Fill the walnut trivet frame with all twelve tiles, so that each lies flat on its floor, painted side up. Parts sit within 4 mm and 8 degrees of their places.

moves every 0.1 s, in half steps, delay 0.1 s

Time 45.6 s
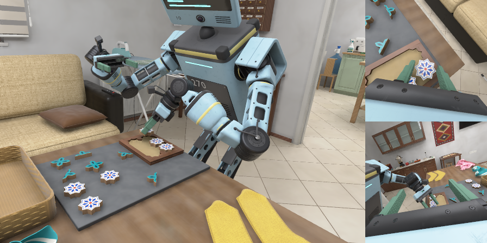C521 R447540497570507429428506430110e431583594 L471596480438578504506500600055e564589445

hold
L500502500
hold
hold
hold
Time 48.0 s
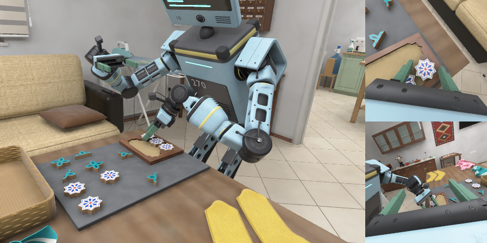C521 R447540497570507429428506430110e431583594 L472601480439579503505500600064e567592446

L495474482500498500500
L488476449500492500500
L484486418500488500500
L480496403499486502500
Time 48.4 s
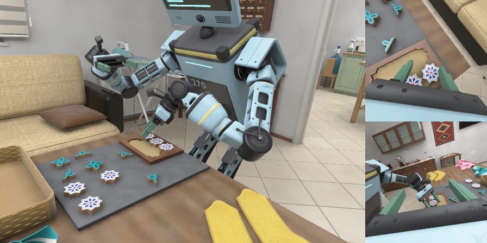C521 R447540497570507429428506430110e431583594 L470596473438579501501500600064e565589444

L478500396499486502500
L477500393499486502500
L477502393499486502500
L479502394499484502500
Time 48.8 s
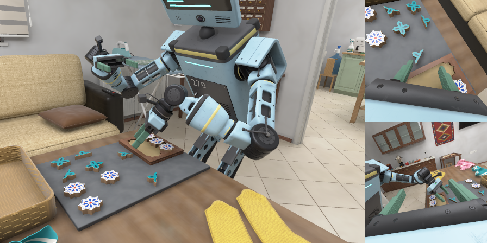C521 R447540497570507429428506430110e431583594 L464596447438578493489500599064e568584439

L478502396500484500500
L479502394500486500500
L478502396499486502500
L478502396499484502500
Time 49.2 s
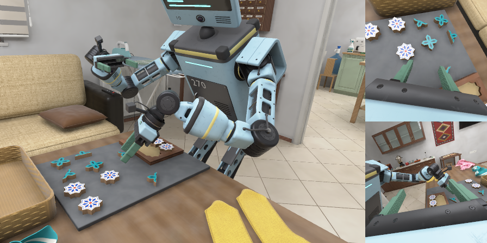C521 R447540497570507429428506430110e431583594 L460597427439578488480499598064e566581437

L478500396498484501500
L478500396498486501500
L478502396499486502500
L478502398499484502500
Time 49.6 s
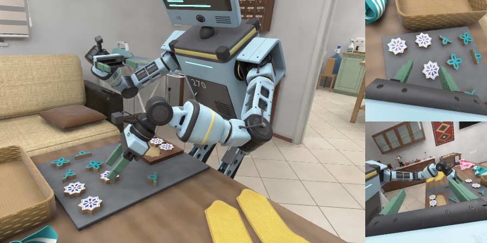C521 R447540497570507429428506430110e431583594 L454597401440577480467499595064e558574436

L481504407498486501500
L484508425498490499500
L487510444
L489510459
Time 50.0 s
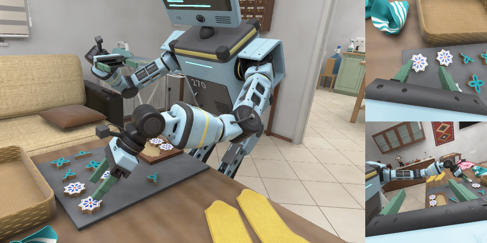C521 R447540497570507429428506430110e431583594 L451598385441577475461499592064e550569436

L495508476
hold
hold
L500500500
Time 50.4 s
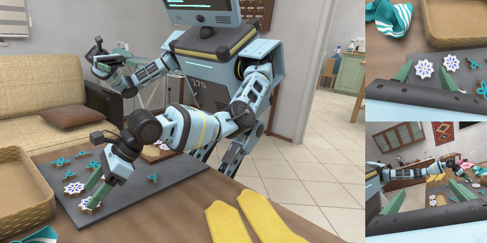C521 R447540497570507429428506430110e431583594 L450600380441577475460500592064e546566437

hold
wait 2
L499508498
L497514495
L497518497
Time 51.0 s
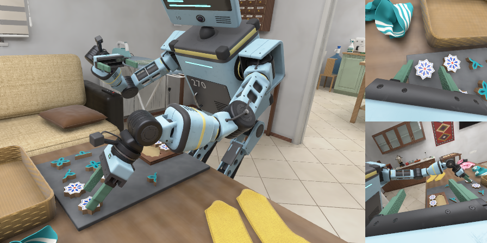C521 R447540497570507429428506430110e431583594 L450601380441577475460500592064e545566437

L498516499
hold
L500504500
hold
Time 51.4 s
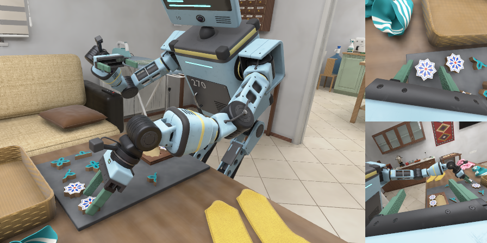C521 R447540497570507429428506430110e431583594 L449603379441577475460500592064e544567438

hold
L500498500500500500488
hold
hold
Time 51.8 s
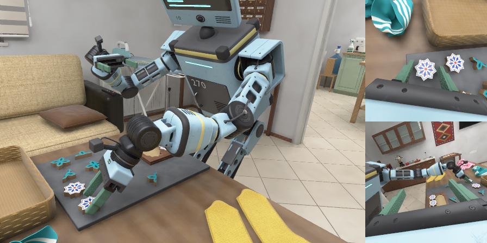C521 R447540497570507429428506430110e431583594 L449603380441577475460500592056e544567438

L500500500
L500498500
L500488500
L501474502499502502500
L507462521499504502500
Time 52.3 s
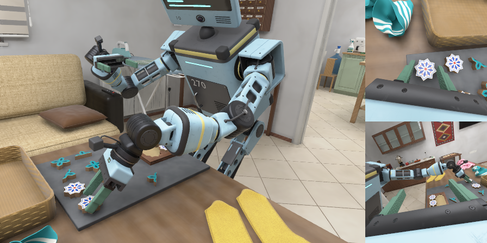C521 R447540497570507429428506430110e431583594 L449602380441577475460500592055e545566437

L517460542500508500500
L531474567500514500500
L540492586500516500500
L542502593502518499500e569540499
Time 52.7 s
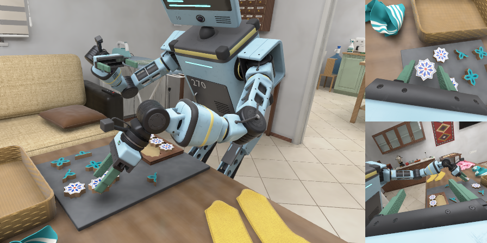C521 R447540497570507429428506430110e431583594 L454595391439576479468500595055e554569435

L541500597502520499500e563536504
L541500597502520501500
L543500598500520500500
L543500598500520500500
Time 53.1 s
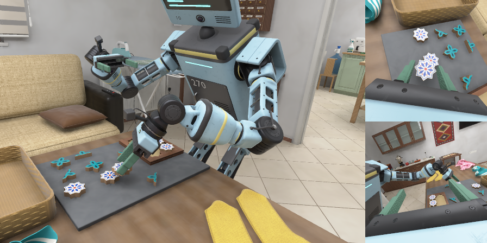C521 R447540497570507429428506430110e431583594 L463595412437576488481500598055e568577435

L543502598502518501500
L543502598502518499500
L543500596502520499500
L538500590502518501500
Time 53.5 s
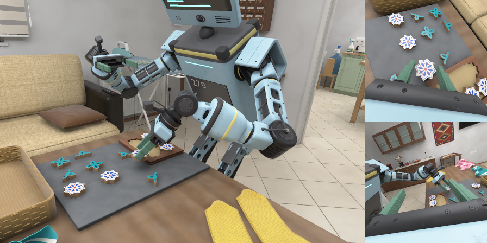C521 R447540497570507429428506430110e431583594 L473595433436577497495500600055e579580436

L535502581500516500500
L525506557501512498500
L513508533
L506510514
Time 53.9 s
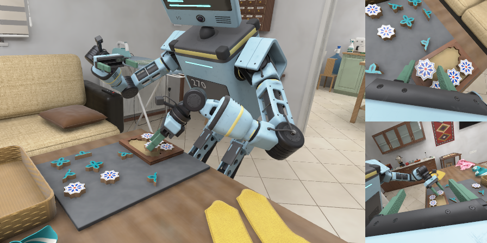C521 R447540497570507429428506430110e431583594 L480595448436577503505500600055e586582437

L501508502
hold
hold
hold
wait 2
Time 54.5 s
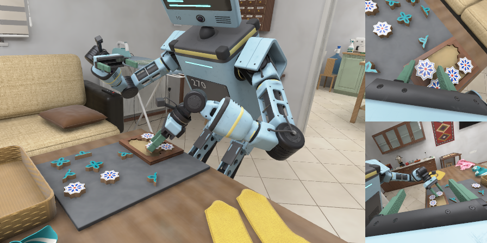C521 R447540497570507429428506430110e431583594 L480597449436577504505500600055e587582437

L500502500
L501506502
L501510502
L502512501
L500514500
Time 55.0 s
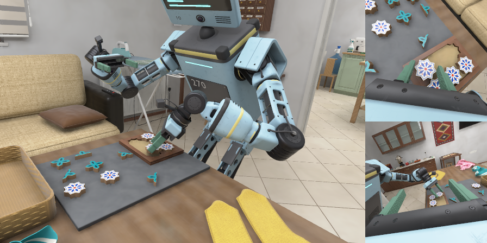C521 R447540497570507429428506430110e431583594 L480598449436577504505500600055e587583438

L500514500
L500512500
L500512500
hold
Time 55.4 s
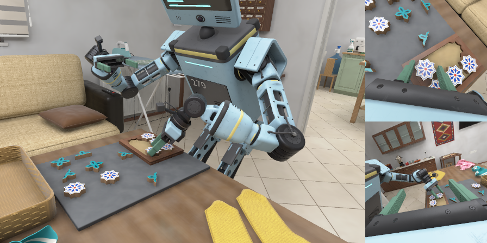C521 R447540497570507429428506430110e431583594 L480601449436577504505500600055e588584438

hold
hold
L500500500500500500509
hold
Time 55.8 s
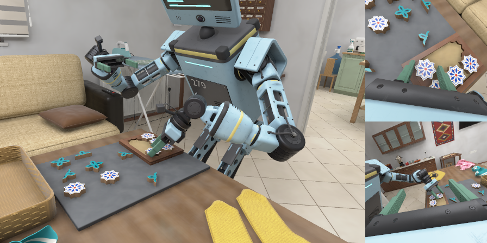C521 R447540497570507429428506430110e431583594 L480602449436577504505500600057e588584439

hold
hold
L500494500
L500480500
L491470489500496500500
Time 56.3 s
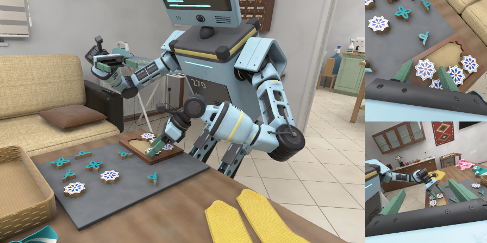C521 R447540497570507429428506430110e431583594 L480601449436577504505500600064e588584438

L472472467500486500500
L453484445500474500500
L441496429500466500500
L437502423500464500500
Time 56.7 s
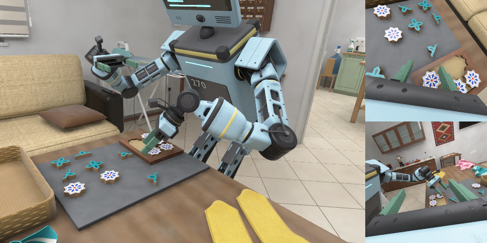C521 R447540497570507429428506430110e431583594 L471596438436577493488499599064e577583438

L435502421498462499500
L437502422498462501500
L438502420498462501500
L438502420498462499500
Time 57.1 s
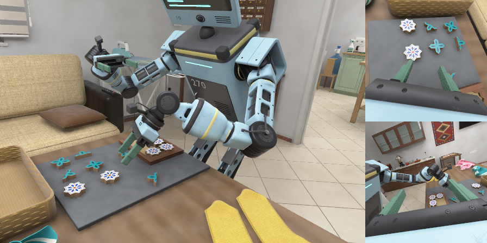C521 R447540497570507429428506430110e431583594 L459597423440577478464499593064e566582439

L437502422498460499500
L439502424500460500500
L442502427499462502500e423448507
L448504435498470501500e435438500
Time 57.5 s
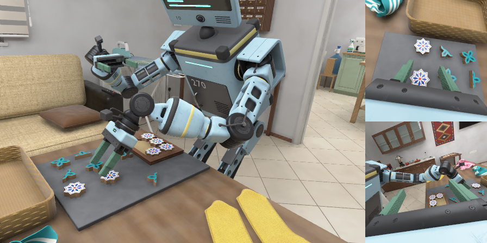C521 R447540497570507429428506430110e431583594 L445597406449577462439499579064e547577442

L460504445498480501500e446444501
L470508460498488499500e459456505
L476508468e470468510
L485508479e479482508
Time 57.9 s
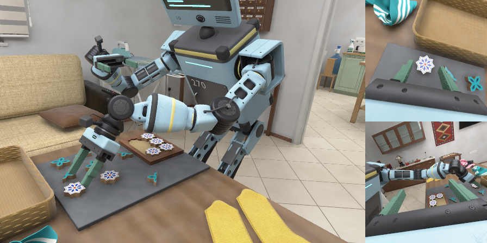C521 R447540497570507429428506430110e431583594 L436599395455577455429500570064e533564443

L494504492
hold
hold
hold
hold
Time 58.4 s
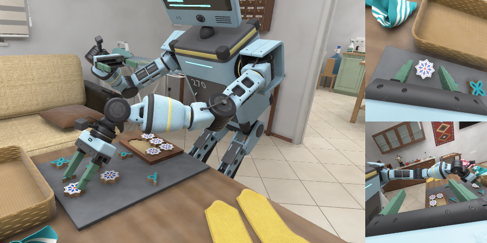C521 R447540497570507429428506430110e431583594 L435599394455577454429500570064e532563444

L497508497
L495516496500502500500
L496518499
L500518500
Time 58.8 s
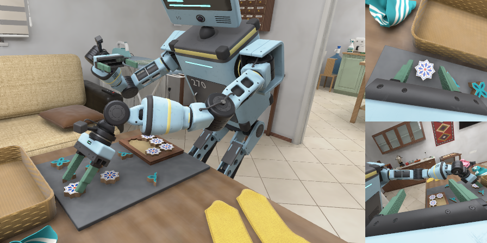C521 R447540497570507429428506430110e431583594 L434602393455577455429500571064e532563445

L500512500
hold
hold
hold
L500498500500500500488
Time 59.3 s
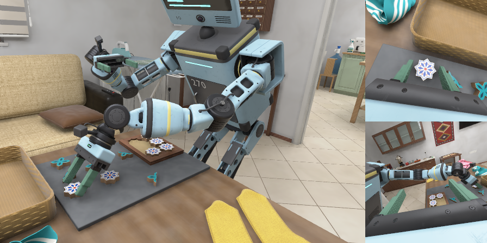C521 R447540497570507429428506430110e431583594 L434604394455577455429500571064e532564445

hold
L500500500
hold
L500492500
L500478500
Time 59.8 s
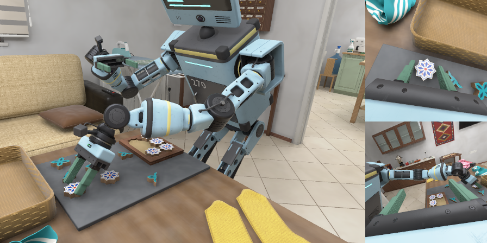C521 R447540497570507429428506430110e431583594 L434603393455577455429500571055e532564445

L503466511500504500500
L511460532500510500500
L518468559500518500500
L527484585502528501500
